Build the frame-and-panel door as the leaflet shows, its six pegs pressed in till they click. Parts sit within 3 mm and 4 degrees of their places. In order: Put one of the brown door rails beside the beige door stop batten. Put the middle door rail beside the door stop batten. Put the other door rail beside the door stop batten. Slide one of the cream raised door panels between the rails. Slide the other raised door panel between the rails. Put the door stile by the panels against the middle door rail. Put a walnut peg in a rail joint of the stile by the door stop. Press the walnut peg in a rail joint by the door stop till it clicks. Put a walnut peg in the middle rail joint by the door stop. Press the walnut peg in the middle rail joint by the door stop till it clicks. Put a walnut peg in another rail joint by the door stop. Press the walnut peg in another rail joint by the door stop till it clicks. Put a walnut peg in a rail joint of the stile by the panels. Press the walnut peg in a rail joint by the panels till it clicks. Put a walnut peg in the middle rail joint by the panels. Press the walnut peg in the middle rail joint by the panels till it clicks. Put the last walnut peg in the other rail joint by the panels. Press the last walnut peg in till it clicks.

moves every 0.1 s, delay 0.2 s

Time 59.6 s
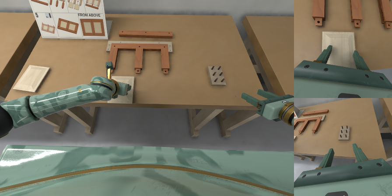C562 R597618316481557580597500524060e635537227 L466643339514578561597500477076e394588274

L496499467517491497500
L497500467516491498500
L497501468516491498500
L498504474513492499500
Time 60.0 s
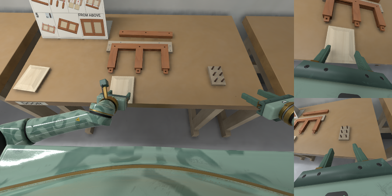C562 R597618316481557580597500524060e635537227 L464642326508563578599500489076e393595260

L498509481510495499500
L499514490506497500500
L499518495
L500514498
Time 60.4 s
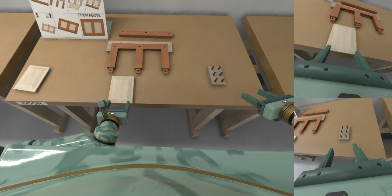C562 R597618317481557580597500524060e635537227 L464645318502550586600500498076e395600251

L500507499
hold
L500501500
hold
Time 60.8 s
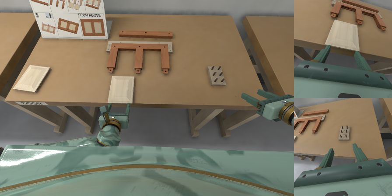C562 R597618316481557580597500524060e635537227 L464649318502550587600500498076e397601250

hold
L499500506
L499500512500499500500
L499500516500500500500
L499500516500501500500
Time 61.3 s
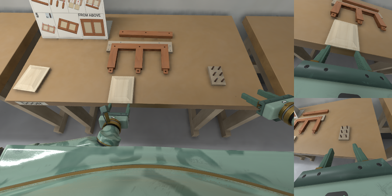C562 R597618317481557580597500524060e635537227 L464650319502550587600500498076e397601252

L499500517
L500500518500501500500
L501500518
L500500517
